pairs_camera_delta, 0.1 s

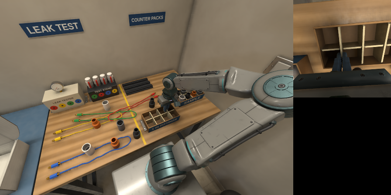R 123 75 707, 0 70 72, -91 30 -29, 3. Base. Head -26 46. Camera 608, 0 -70 -72

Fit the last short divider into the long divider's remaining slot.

position x=+0 y=+5 z=+5 rotation rx=+0.1 ry=+0.0 rz=+0.0 grip=-3 | base forward=+0 left=+0 turn_left=+0.0 | head pan=-0.1 tilt=+0.0
